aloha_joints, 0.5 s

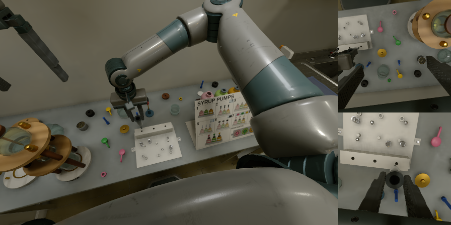R joints 101 8 -107 113 -86 72 -75, 462 50 998, 0 0 -100, 5 100 0, 36. L joints 131 51 -99 118 -57 98 -113, 455 260 1280, 0 0 -100, 0 100 0, 128. Torso joints 774. Base. Head -15 55. Camera 125 -16 1488, 55 -15 -82, -26 -97 0
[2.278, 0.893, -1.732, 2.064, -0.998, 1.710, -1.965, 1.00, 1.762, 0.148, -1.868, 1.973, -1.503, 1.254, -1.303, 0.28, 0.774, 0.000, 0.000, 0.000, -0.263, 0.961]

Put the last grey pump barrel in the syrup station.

[2.278, 0.895, -1.732, 2.065, -0.999, 1.710, -1.966, 1.00, 1.833, 0.438, -1.857, 2.086, -1.449, 1.306, -1.489, 0.23, 0.774, 0.000, 0.000, 0.000, -0.264, 0.961]
